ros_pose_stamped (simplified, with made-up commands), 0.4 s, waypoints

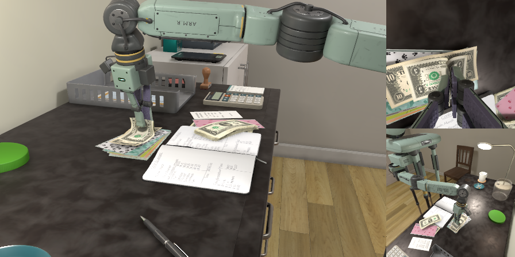R 256 698 47, 25 -5 -97, 95 -19 25, 2. Camera -564 326 336, 91 27 -33, 30 -95 3
pose: {position: {x: 0.2556, y: 0.6975, z: 0.0474}, orientation: {x: 0.767, y: 0.629, z: 0.079, w: 0.099}}
gripper: {position: 0.0016}

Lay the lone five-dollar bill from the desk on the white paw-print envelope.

pose: {position: {x: 0.2510, y: 0.6984, z: 0.0305}, orientation: {x: 0.774, y: 0.633, z: 0.002, w: 0.004}}
gripper: {position: 0.0426}
